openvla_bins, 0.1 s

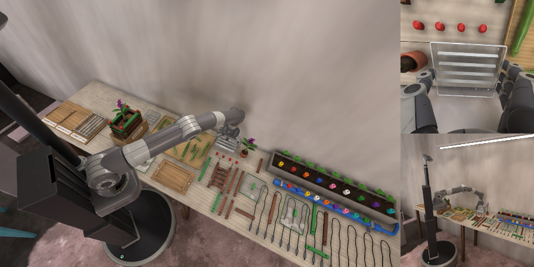R 197 51 1302, -6 58 81, -89 -39 21, 142, tips 0 -84 177, 30 81 178, 0 81 178, -30 81 178. Base. Camera 1139, 6 -58 -81

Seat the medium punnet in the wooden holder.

118 123 125 128 128 128 212 128 128 128 128 128 128 128 128 128 128 128 128 128 128 128
